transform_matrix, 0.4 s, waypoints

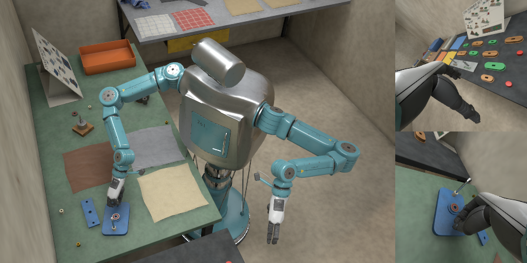R 543 -200 53, 0 0 -100, 99 10 0, 2, tips 14 36 124, 20 47 123, 3 59 126. L 400 430 282, 0 0 -100, -88 -47 0, 96, tips 15 12 123, 21 -106 124, 4 -106 125. Base. Camera 1139 559 1512, -58 -36 -73, -55 83 3
right matrix: -0.103 0.995 0.001 0.543 0.995 0.103 0.003 -0.200 0.003 0.001 -1.000 0.053; gripper: 0.002; thumb: 0.014 0.036 0.124; index: 0.020 0.047 0.123; middle: 0.003 0.059 0.126
left matrix: 0.468 -0.884 0.003 0.400 -0.884 -0.468 0.000 0.430 0.002 -0.002 -1.000 0.282; gripper: 0.096; thumb: 0.015 0.012 0.123; index: 0.021 -0.106 0.124; middle: 0.004 -0.106 0.125
base: 0.000 0.000 0.000

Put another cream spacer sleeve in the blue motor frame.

right matrix: -0.107 0.994 -0.001 0.543 0.994 0.107 0.006 -0.200 0.006 0.000 -1.000 0.053; gripper: 0.008; thumb: 0.014 0.032 0.124; index: 0.020 0.051 0.123; middle: 0.003 0.063 0.125
left matrix: 0.456 -0.890 0.001 0.400 -0.890 -0.456 0.000 0.430 0.000 -0.001 -1.000 0.282
